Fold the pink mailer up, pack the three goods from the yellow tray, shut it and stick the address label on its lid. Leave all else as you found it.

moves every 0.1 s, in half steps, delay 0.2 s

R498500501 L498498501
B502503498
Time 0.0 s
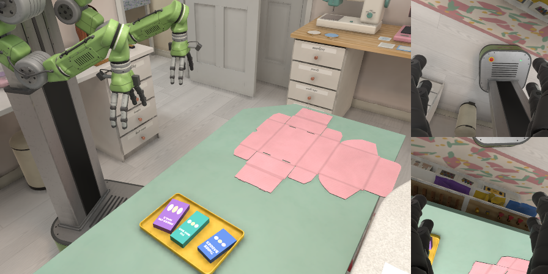C534 R434633483500600500526500596126t518426647i518574647m482574647r482426647e363598494 L471641577500600500474500404126t518574647i518426647m482426647r482574647e398600588

L498500501 B506510492
B513520483
B520530474
B526539466
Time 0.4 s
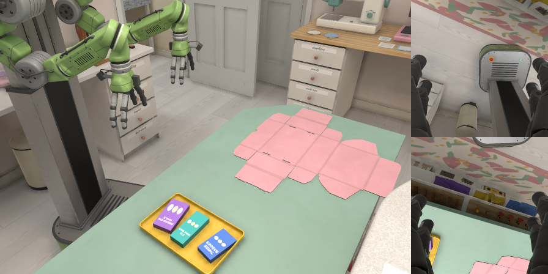C534 R435633483500600500528500596126t518426647i518574647m482574647r482426647e364598495 L473641577501600500472501404126t518574647i518426647m482426647r482574647e400600589

B531546460
B535552456
B538556452
B539557450
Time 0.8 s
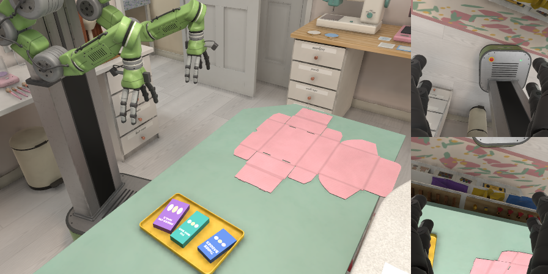C534 R444633490500600500537500593126t518426647i518574647m482574647r482426647e373598506 L491641579500600500463500407126t518574647i518426647m482426647r482574647e417600597

B539557450
B538555452
B536552455
B532546460
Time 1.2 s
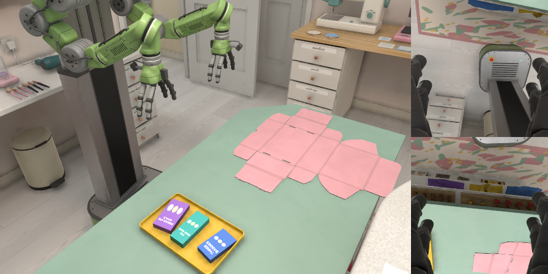C534 R456633496500600500548500588126t518426647i518574647m482574647r482426647e389598523 L513642578500600500452500412126t518574647i518426647m482426647r482574647e445600606

B526539466
B520531473
B513522482
B507511491
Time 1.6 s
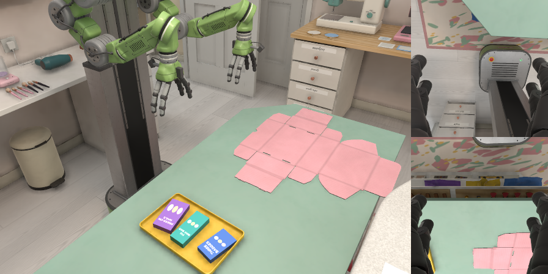C534 R469633500499600500559500581126t518426647i518574647m482574647r482426647e404598534 L537642575500600500441500419126t518574647i518426647m482426647r482574647e469600610

hold
hold
hold
hold
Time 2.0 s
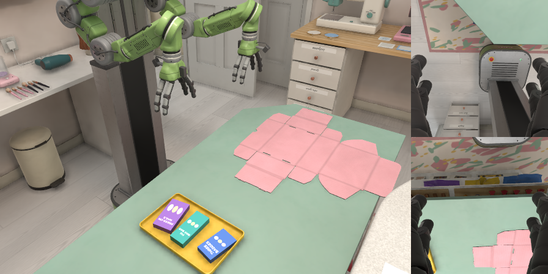C534 R471633501500600500561500579126t518426647i518574647m482574647r482426647e409598538 L540642574500600500439500421126t518574647i518426647m482426647r482574647e476600611

hold
hold
hold
hold
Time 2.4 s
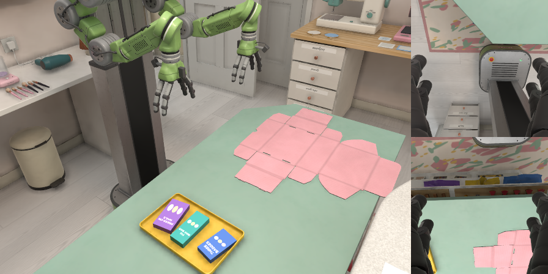C534 R471633500500600500561500579126t518426647i518574647m482574647r482426647e409598537 L540641573500600500439500421126t518574647i518426647m482426647r482574647e477600611

R496498500
hold
R505502497498494501500t500504500i500496500m500496500r500504500 L504498496502506499500t500496500i500504500m500504500r500496500
R526512485495478503500t500509500i500491500m500491500r500509500 L529494481504526494500t500490500i500510500m500510500r500490500
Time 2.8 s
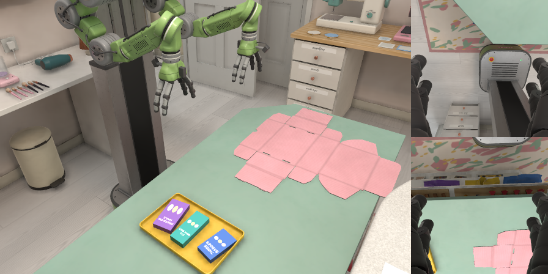C534 R471633501500600500561500579126t518426647i518574647m482574647r482426647e409598537 L540641573500600500439500421126t518574647i518426647m482426647r482574647e477600611

R547518468489458505500t500512500i500489500m500489500r500511500 L554492464506546490500t500488500i500512500m500512500r500488500
R564520453486440507500t500510500i500489500m500489500r500511500 L574488452509566487500t500490500i500511500m500511500r500489500
R574516446484428508500t500507500i500489500m500489500r500511500 L583488448511580486500t500493500i500511500m500511500r500489500
R577510444484422508500t500505500i500489500m500489500r500511500 L586488448511586486500t500495500i500511500m500511500r500489500
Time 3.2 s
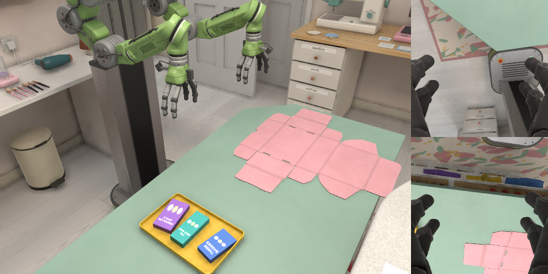C534 R477636496497600495544506590110t518437647i518563647m482563647r482437647e414599535 L548640569505600503423506436109t518563647i518437647m482437647r482563647e482601608

R574502443486420507500t500505500i500489500m500489500r500511500 L584486454511588486500t500495500i500511500m500511500r500489500
R573496444486418507500t500506500i500489500m500489500r500511500 L582486459511588486500t500494500i500511500m500511500r500489500
R571490445486418507500t500507500i500489500m500489500r500511500 L579484461511588486500t500493500i500511500m500511500r500489500
R571486445486418507500t500508500i500491500m500491500r500509500 L579484461511588486500t500492500i500504500m500504500r500496500
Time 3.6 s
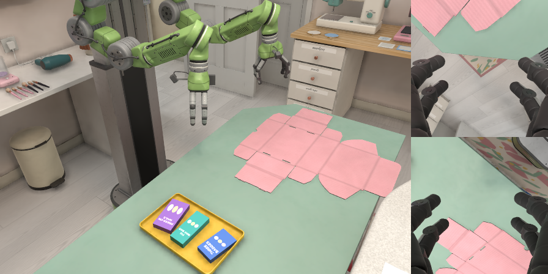C534 R493638484496599484490516598089t518445647i518550647m482550647r482450647e427599528 L566638559516599505402516492089t518555647i518450647m482450647r482550647e495604598

R571484445486418507500t500509500i500496500m500496500r500504500 L579484461511588486500t500491500i500505500m500505500r500495500
R571482445486418507500t500509500i500497500m500497500r500503500 L580484463513590485500t500491500i500504500m500504500
R571480445487418509500t500498499i500497499m500497499r500503499 L578484464514588484500t500501500
R571480445487418509500t500505499i500485498m500485498r500515498 L576482465515588481500t500493499i500515498m500515498r500484498
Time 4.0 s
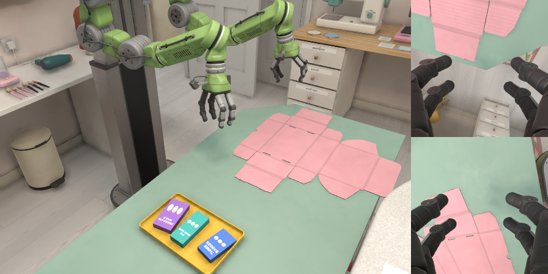C534 R506636474501597476443520580071t518454647i518541647m482541647r482459647e438596522 L581636552525597501413522544073t518546647i518458647m482458647r482542647e506605591

R571478445484418508500t500503500i500499500m500499500r500501500 L575480463515588481500t500497500i500501500m500501500r500499500
R573478444483418506500t500508500i500495500m500495500r500505500 L577480462517588480500i500497500m500497500
R573478444483418506500t500502501i500507501m500507501r500493501 L577478462516586479500
R574478443481418507500t500501500i500505500m500505500r500495500 L579478461515586477500i500497500m500497500
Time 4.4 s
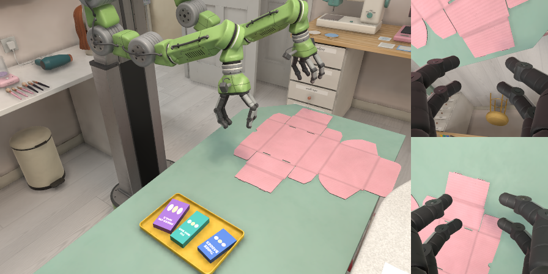C534 R521633463509595470408520534057t518459646i518532646m482532646r482468646e449592516 L597633544533594493458521588056t518539647i518467646m482467646r482532646e516603586

R576480442479418508500t500499500 L579478461515584477500t500499500
R575480440479420506500 L576478465514580478500
R574482439478422504500 L571478467510572479500
R569484441479428502500 L560482473506558481500
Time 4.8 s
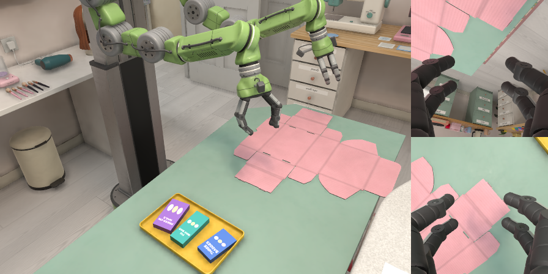C534 R539628450522592468405512470061t518461647i518538647m482538647r482461647e458586509 L616628534539590481525509596062t518539647i518461647m482461647r482539647e526597583

R561486447479436499500 L546486480504542485500
R547488455483448497500 L522492491500522491500
R532492466487462495500
R515494481492480497500
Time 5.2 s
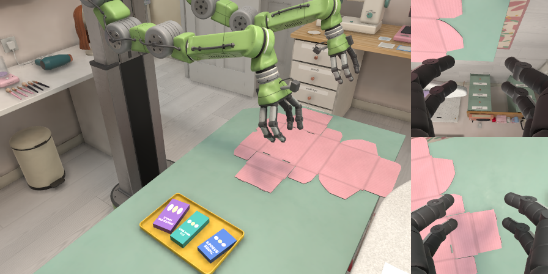C534 R554626439535589469430503429062t518461647i518539646m482539646r482461646e466579501 L628625528540587471559500581062t518539647i518461647m482461647r482539647e535588581

hold
hold
hold
hold
